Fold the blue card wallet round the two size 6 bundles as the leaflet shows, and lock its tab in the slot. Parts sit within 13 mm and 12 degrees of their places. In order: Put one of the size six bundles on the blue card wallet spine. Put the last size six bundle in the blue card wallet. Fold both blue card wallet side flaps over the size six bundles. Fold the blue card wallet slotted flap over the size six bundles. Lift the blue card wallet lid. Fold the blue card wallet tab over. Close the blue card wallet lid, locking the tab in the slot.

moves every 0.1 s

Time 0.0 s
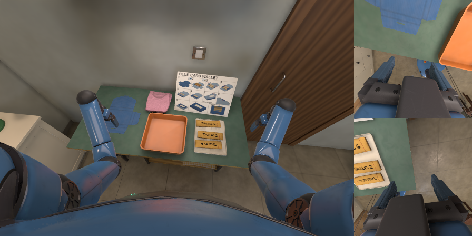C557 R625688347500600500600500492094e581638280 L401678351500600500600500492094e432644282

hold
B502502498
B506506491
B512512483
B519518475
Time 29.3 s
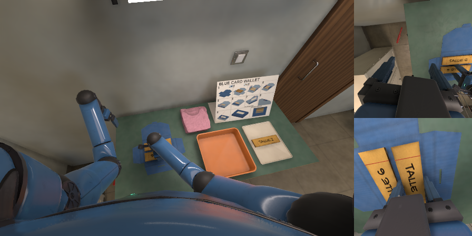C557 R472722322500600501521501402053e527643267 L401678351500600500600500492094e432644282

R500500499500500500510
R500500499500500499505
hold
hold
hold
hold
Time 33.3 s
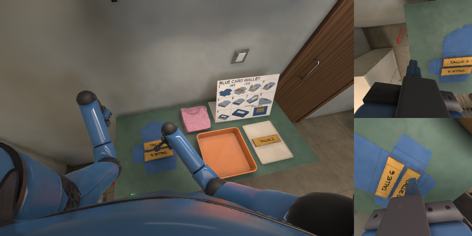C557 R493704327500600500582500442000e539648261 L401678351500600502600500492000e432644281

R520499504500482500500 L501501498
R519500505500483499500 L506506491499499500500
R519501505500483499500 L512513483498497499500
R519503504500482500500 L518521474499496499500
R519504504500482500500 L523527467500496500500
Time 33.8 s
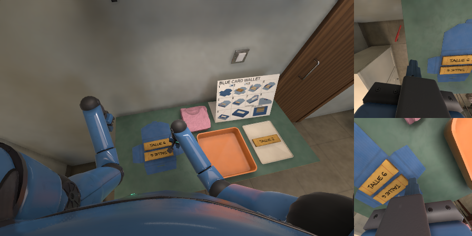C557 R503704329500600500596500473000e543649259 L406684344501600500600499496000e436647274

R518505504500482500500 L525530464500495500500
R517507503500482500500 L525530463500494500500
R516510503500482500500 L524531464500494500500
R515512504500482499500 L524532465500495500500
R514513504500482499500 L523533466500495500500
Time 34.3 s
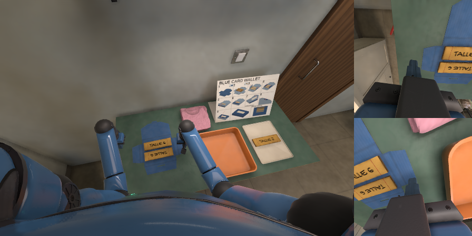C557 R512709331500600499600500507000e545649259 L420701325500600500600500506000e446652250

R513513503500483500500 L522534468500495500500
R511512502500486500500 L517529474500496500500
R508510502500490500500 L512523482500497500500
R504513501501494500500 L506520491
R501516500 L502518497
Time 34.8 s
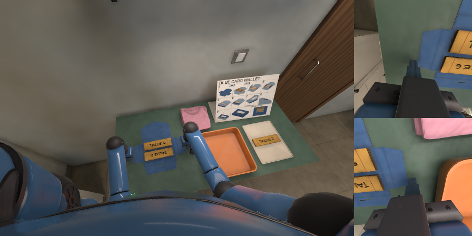C557 R517715333500600499596500529000e547649259 L427715313500600500599500513000e450651237

R500514500 L500514500
R500509501 L500510501
R500507500 L500507501
R500505500 L500505500
R500502499
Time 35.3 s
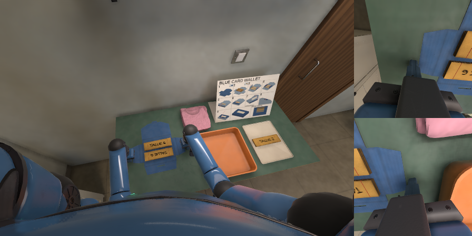C557 R518721333500600500595500530000e546649259 L428721313500600500599500513000e450651237

R500502500
hold
hold
R498501496 L502501498
R495501494500501500500 L504500497
R494501494 L506500497
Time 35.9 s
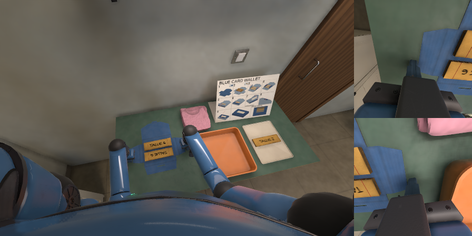C557 R517721332500600500596500530000e547650258 L428721312500600500599500513000e450651236

R494500496 L505500499
R496499497 L503498500501500500500
R498497499502500501500 L502496500503500500500
R498495500508500502500 L502495501508500501500
R497493499513500504500 L502494501513500502500
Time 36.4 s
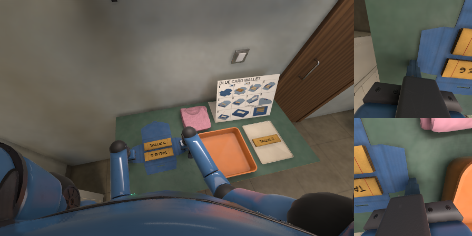C558 R516720330500600505596498529000e548650255 L430720312498600505599501513000e451651232

R497492499515500505500 L503493500515500502500
R496492498513502504500 L504492499514498502500
R495490498508507504500 L505490500509492500500
R493488498502511505500 L507489501504489497500
R491489499498508504500 L508489502500492496500
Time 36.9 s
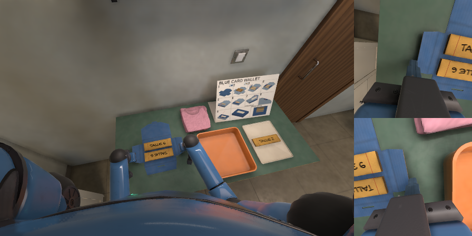C557 R514715330495597523598500519000e552652245 L431715312494597523597500523000e453648222

R490491499495503503500 L509491503497497495500
R487495498491499505500 L512495504494501492500
R486498498488496507500 L514499504492504488500
R485502498487496510500 L514502504492504485500
R485503498487497510500 L514503505493503485500
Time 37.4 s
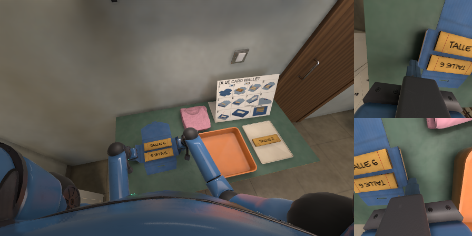C557 R508713329485599506597514519000e549651252 L437713313511599512596487523000e452650230

R485498498490497508500 L515498505494503488500
R484493497493497506500 L516494504496503492500
R482494495496499505500 L518494504499501494500
R480497495498500506500 L520497504501500493500
R480503495499500507500 L520503504502500493500
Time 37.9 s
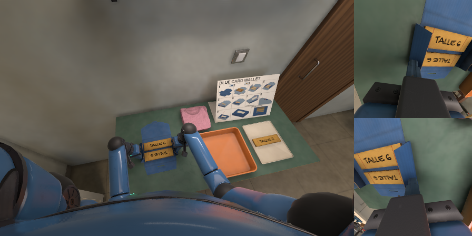C557 R499712327473596494594528520000e547650257 L446711316527596506594472521000e450651235

R482507496499500507500 L518508504502500493500
R488508497498500507500 L512508502501500493500
R494506499498500507500 L505505501501500493500
R499505500 L501505500
R499505500 L501506500
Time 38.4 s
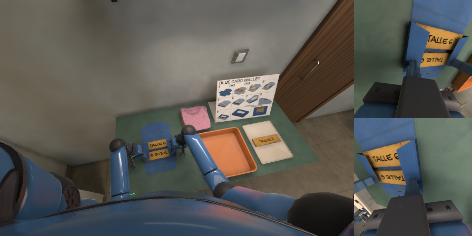C557 R493714326462592491590539519000e546650258 L452714317538592508590461520000e450651236

R495505499500500500500 L505505501500500500500
R492504498 L509503502
R494504498 L507503501
hold
hold
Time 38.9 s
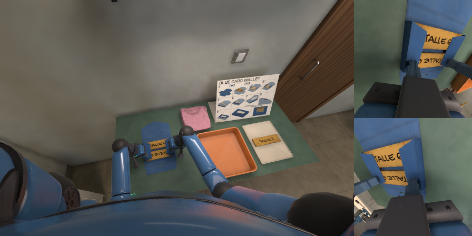C557 R490715325462592492590539519000e546650258 L455715318538592509590461520000e450651235

hold
hold
L499495501499500504540
R501502500 L499487504498500508540
L500482509497500511540
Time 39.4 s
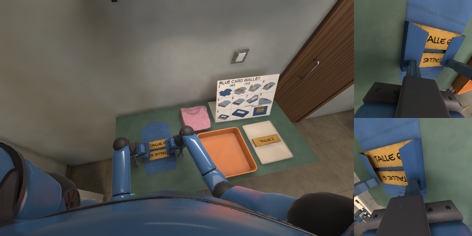C557 R490715325462592491590539519000e546650258 L454713318533594507592466520000e449651235

L500481514497500513540
L499483518497500513540
L499486520497500513540
L497490522497500511540
R501502500500500500500 L496495522498500509536
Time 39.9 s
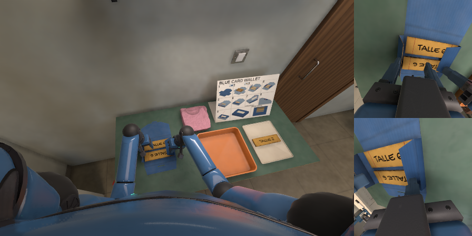C557 R490715325462592491590539519000e546650258 L454705326511599503597488521065e447652247

R501502500499500503500 L496499519498500508500
R502502500498500507500 L497502515498500507500
R502502500498500508500 L499506510
R502502500498500508500 L501509505
R502502500498500508500 L504511502
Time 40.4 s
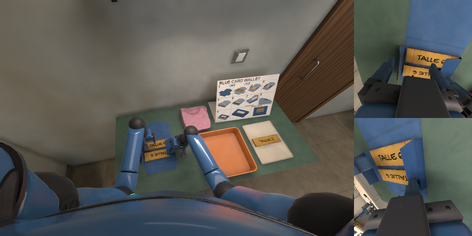C557 R490715325451586488584551518000e547650258 L453707335500600500598500522094e447652255

R502502500499500508500 L506510502
R502502500499500505500 L509507503
L512505503
L515506504
L516507504
